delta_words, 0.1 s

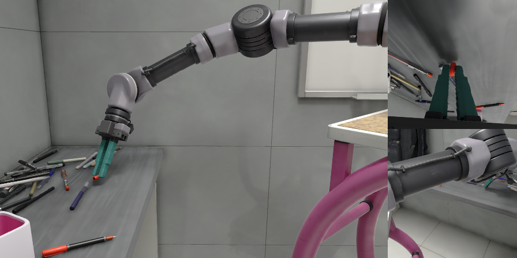R -249 318 844, -24 86 -46, 92 4 -40, 9. Camera 350, 0 23 97, 100 0 0

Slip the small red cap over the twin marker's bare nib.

R right 23 up 25 near 39 tipaway 1 cw 7 tipright 1 close 9
